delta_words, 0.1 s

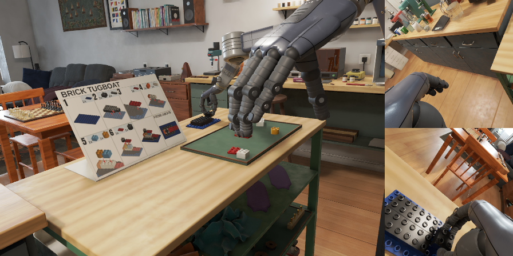R 63 351 1423, 0 100 0, -82 0 57, 27, tips 15 26 124, 23 68 125, 6 68 125, -10 42 56, -22 42 51. L 105 100 363, 0 100 0, 97 0 26, 96, tips 15 12 123, 21 -106 124, 4 -106 125, -13 -107 122, -28 -104 102. Base. Camera 396, -2 29 96, 100 6 0

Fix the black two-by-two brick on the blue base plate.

R left 1 down 6 near 1 close 15t501513498i499494499m500493498r500500500l500500500 L right 0 tipaway 0
